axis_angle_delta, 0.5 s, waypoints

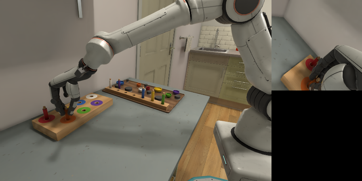R 797 162 934, 8 0 -100, 100 5 8, 5, tips 21 54 177, 34 79 178, 9 82 177, -14 61 79, -31 59 72. Base. Camera 405 593 1248, 24 -89 -39, -96 -27 3

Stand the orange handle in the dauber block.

position: 0.6 0.0 0.1; gripper: 2.7; thumb: 0.0 -1.4 -0.1; index: 0.0 1.3 0.0; middle: 0.0 1.3 0.0; ring: 0.0 -0.1 0.2; little: 0.0 -0.1 0.2
base: 0.0 0.0 0.0
